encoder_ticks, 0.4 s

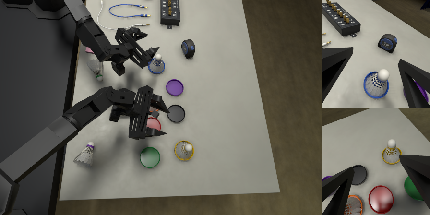R joints 50 30 74 -53 59 -99, 531 -122 169, 77 -15 -63, -16 -99 4, 66. L joints 54 35 76 -64 84 -69, 492 179 149, 69 57 -45, 64 -77 0, 66. Camera 447 -269 737, 13 32 -94, 99 -2 13
2619,2391,2891,1443,2719,916,66,2666,2452,2912,1322,3006,1261,66

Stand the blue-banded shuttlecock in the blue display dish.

2619,2391,2891,1443,2718,916,66,2670,2361,3006,1325,3012,1263,66
